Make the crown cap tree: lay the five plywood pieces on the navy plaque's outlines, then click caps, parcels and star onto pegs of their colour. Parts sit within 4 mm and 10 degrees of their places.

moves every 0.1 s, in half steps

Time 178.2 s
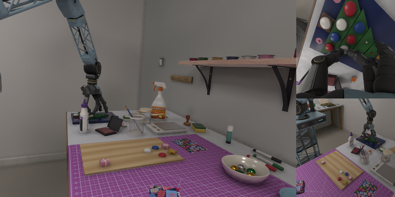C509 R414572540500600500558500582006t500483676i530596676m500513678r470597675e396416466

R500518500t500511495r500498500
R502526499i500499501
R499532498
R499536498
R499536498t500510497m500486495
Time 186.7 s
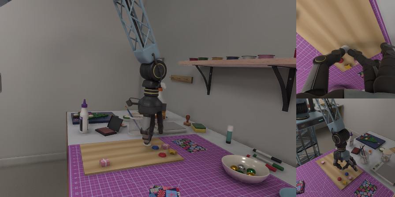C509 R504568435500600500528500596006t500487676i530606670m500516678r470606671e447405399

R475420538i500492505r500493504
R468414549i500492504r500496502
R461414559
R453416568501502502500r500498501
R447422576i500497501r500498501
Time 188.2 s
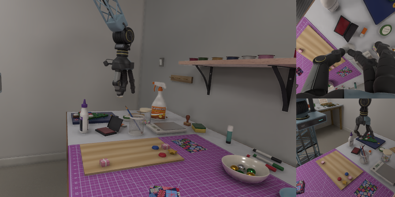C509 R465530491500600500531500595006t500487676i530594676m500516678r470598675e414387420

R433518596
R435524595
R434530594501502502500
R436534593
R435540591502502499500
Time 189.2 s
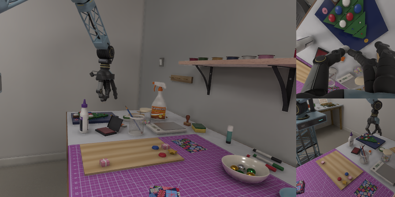C509 R431549539500600500533500594006t500487676i530594676m500516678r470598675e406407453

R446564579
R450566571
R458562563
R466554549502502499500
R476542535
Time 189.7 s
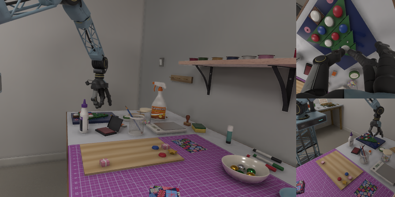C509 R420563555500600500533500594006t500487676i530594676m500516678r470598675e401423468

R485528520
R492516509
hold
R500502500
hold
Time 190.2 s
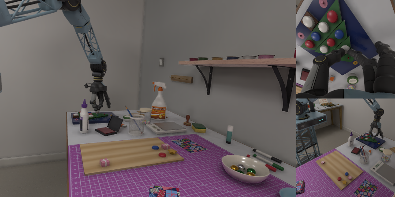C509 R417569559500600500534500594006t500487676i530594676m500516678r470598675e400426471

hold
R499502496
R500504494
R500508494
R501510497
R500510500
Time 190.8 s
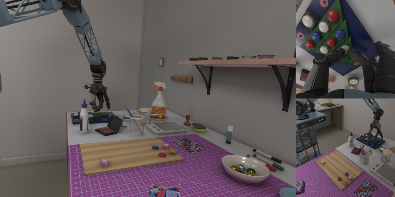C509 R417570558500600500534500594006t500487676i530594676m500516678r470598675e400427471

R500508500
R500506500
hold
R500500500
hold
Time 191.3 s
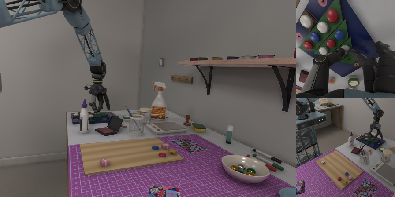C509 R417572558500600500534500594006t500486676i530594676m500516678r470598675e400427472

hold
R500506500t500511495i500501500m500484493r500499500
R500512500m500483492
R500518500t500512495r500499500
R500524500i500499500r500498501
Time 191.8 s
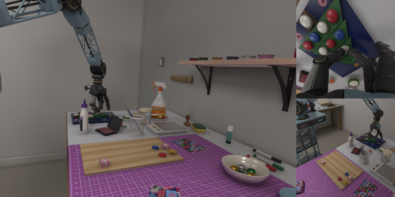C509 R417572558500600501534499594006t500486676i530595676m500516678r470596676e400428472

R499532498
R499536498
R499536498
hold
hold
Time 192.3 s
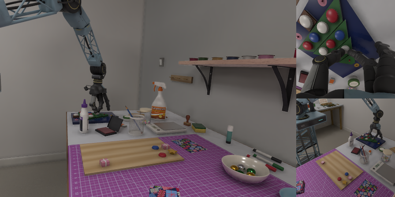C509 R417573558500600500534500594006t500486675i530594676m500516677r470595677e400429472

R500524500t500510496i500504499m500484494r500503498
R500514500t500504498i500514493m500491497r500514492
R500506500t500497500i500522488m500499500r500517491
R501498497t500495500i500518489m500502501r500522487
R501488497t500494501i500516489r500518487
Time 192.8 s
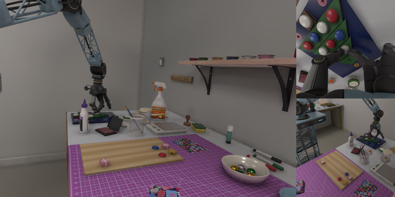C509 R417572558500600500534500594009t500484675i530616665m500516678r470614666e400428472

R503476495500500500500t500493501i500507494m500503501
R509462489t500497500m500501500r500508493
R518450477t500499500i500505496
R530438463i500505496
R540432449
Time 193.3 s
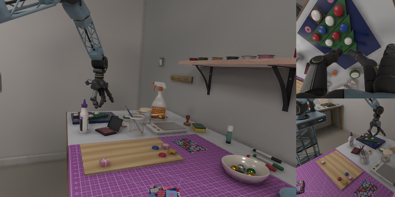C509 R422561553500600500534499594014t500480676i530621661m500517678r470625657e401420467

R553430436i500505496
R560432427498498501500i500503497
R566438421
R568442418498498501500i500503497
R571448415
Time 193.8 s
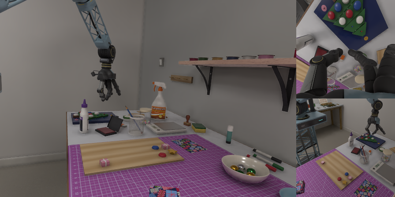C509 R437545534500600500533500594014t500480676i530622660m500517678r470625657e407405451

R571452415500498500500
R572460413
R572464413
R573468410498498501500
R575472410
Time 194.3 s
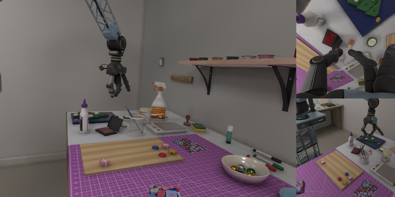C509 R455536512500600501531499595014t500480676i530622659m500517678r470625657e413395434

R577478407
R577484407
R575490408
R575496408498498501500
R575504408
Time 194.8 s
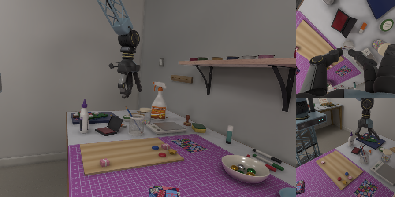C509 R475533489500600500530500595014t500480676i530622659m500517678r470625657e419390420

R577510407500498500500
R577518409
R575526410
R572538413500498500500
R568546414
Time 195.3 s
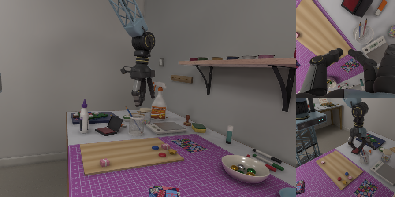C509 R493539467500600501529500596014t500480676i530622659m500517678r470625657e429392410

R567556417
R565564422
R558576428
R554584436499498498500
R545586445
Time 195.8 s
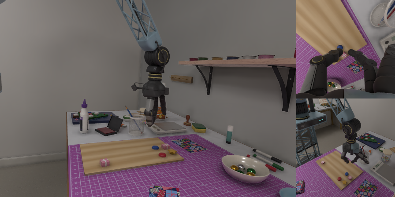C509 R509557449500600500528500596014t500480676i530622659m500517678r470625657e443402404

R535584454
R527574466
R518562477500498500500
R510542486
R506526492
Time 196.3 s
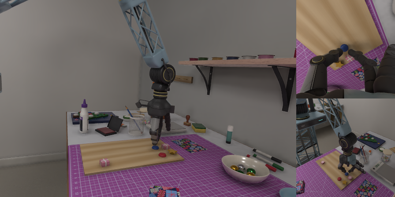C509 R514573442499600500527500596014t500480676i530622659m500517678r470625657e453413403

hold
hold
R500500500
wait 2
R500502500
R497506499
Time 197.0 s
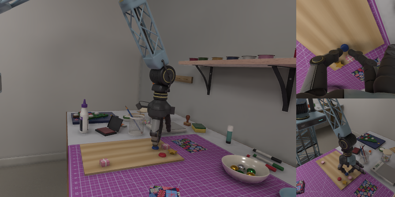C509 R514574442500600500527500596014t500480676i530622659m500517678r470625657e454414403

R497510499500502500500
R498512501
R500512500
R500512500
R501510497
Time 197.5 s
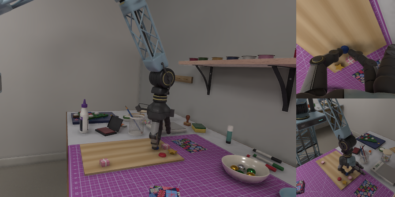C509 R514577442500600500528500596014t500480676i530622659m500517678r470625657e455416404

R500500500
R500498500
Rt500500501
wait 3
Rt500502500i500502498
Rt500505500m500496500
Rt500506500
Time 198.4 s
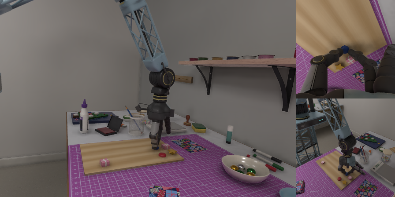C509 R514576442500600500528500596013t500481676i530622660m500517678r470625657e455416404

Ri500503497m500496500
Rt500506500m500501500
Rt500506500
Rt500501500m500499500
Rt500503498i500503498m500493498r500498502
